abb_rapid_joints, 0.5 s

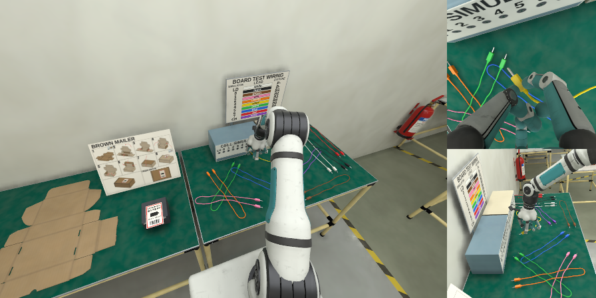R joints 25 50 77 13 45 124, 693 -253 981, 19 8 -98, -90 -37 -21, 39, tips 0 28 99, 12 -1 144, 16 22 109, -16 22 108, -11 -2 143. Torso joints 780. Base. Camera 22 158 1732, 69 -24 -68, -32 -95 0
MoveAbsJ [25.1,50.3,76.9,12.5,45.0,124.2], vmax, fine, tool0;
g_MoveTo 39.3;
Set_thumb [0.0,28.2,99.5];
Set_index [11.8,-1.3,143.7];
Set_middle [16.2,22.2,108.7];
Set_ring [-16.1,22.0,108.2];
Set_little [-11.2,-2.0,143.4];
Set_torso [779.6];
Set_base [0.0,0.0,0.0];

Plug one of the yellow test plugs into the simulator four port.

MoveAbsJ [21.8,52.1,81.4,13.2,27.4,151.7], vmax, fine, tool0;
g_MoveTo 39.4;
Set_thumb [0.0,28.5,99.8];
Set_index [-0.2,-1.3,136.8];
Set_middle [15.7,22.2,109.0];
Set_ring [-15.6,22.2,107.8];
Set_little [0.7,-0.9,136.5];
Set_base [0.0,-0.2,0.0];
